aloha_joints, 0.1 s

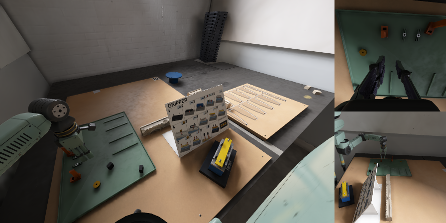R joints -72 98 79 112 78 97 45, 660 118 114, 0 -1 -100, 100 7 0, 28. Torso joints 605. Base. Camera 229 -45 576, 67 -41 -62, -52 -86 0
[-1.260, 1.711, 1.381, 1.947, 1.361, 1.687, 0.785, 0.23, 0.605, 0.000, 0.000, 0.000]

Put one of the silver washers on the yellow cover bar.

[-1.265, 1.680, 1.430, 1.821, 1.429, 1.674, 0.954, 0.23, 0.606, 0.000, 0.000, 0.000]
